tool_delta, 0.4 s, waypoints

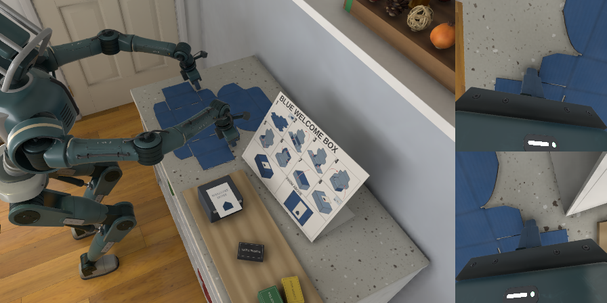R 21 1078 946, 25 96 10, 41 -1 -91, 0. L -136 1079 1288, 23 97 11, 41 1 -91, 0. Base. Camera 1093, 0 77 64, 100 0 0

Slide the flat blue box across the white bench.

R482490504500495500500 L481496502500495500500 B501500500
